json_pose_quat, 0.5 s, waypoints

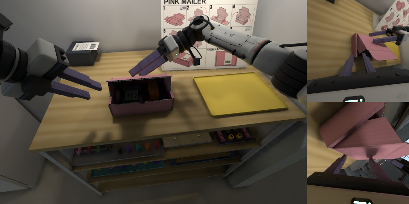R 590 -15 93, -11 84 -53, -70 32 65, 90. L 468 123 138, 40 -47 -79, 10 -83 54, 36. Head -8 48. Camera 148 -11 422, 66 -9 -74, -14 -99 0
{"right": {"position": [0.590, -0.015, 0.093], "rotation": [0.137, -0.355, 0.800, 0.465], "gripper": 0.090}, "left": {"position": [0.468, 0.123, 0.138], "rotation": [0.269, 0.940, 0.103, 0.181], "gripper": 0.036}, "head": [-0.139, 0.840]}

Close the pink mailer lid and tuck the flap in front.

{"right": {"position": [0.590, -0.015, 0.092], "rotation": [0.138, -0.356, 0.800, 0.464]}, "left": {"position": [0.470, 0.119, 0.149], "rotation": [0.473, 0.866, 0.164, -0.005]}, "head": [-0.139, 0.839]}
